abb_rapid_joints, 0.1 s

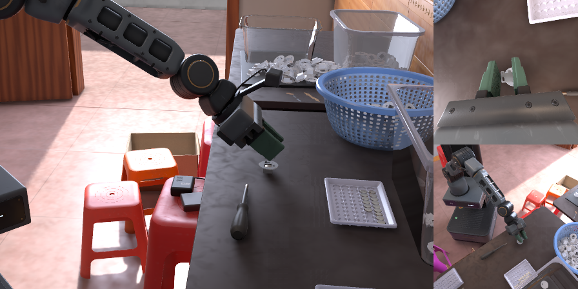R joints -53 42 81 149 -10 37, 479 535 46, 52 55 -66, 72 -70 -2, 22. Torso joints 272. Camera 1092 -147 463, -68 61 -42, 66 75 2
MoveAbsJ [-53.3,42.2,80.8,148.6,-9.7,36.7], vmax, fine, tool0;
g_MoveTo 22.2;
Set_torso [271.7];

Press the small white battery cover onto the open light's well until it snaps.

MoveAbsJ [-52.3,42.3,81.4,150.0,-8.8,34.8], vmax, fine, tool0;
g_MoveTo 18.5;
